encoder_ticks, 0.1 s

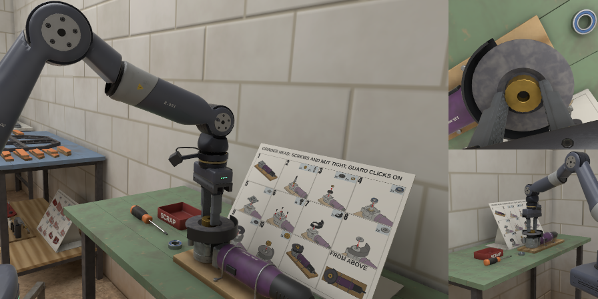R joints -11 40 69 0 70 1, 572 100 121, 1 0 -100, -17 99 0, 38. Torso joints 453. Camera 348 -617 411, 32 93 -17, 95 -32 6
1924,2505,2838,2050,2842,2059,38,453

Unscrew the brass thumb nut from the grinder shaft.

1922,2505,2837,2045,2843,1733,28,453
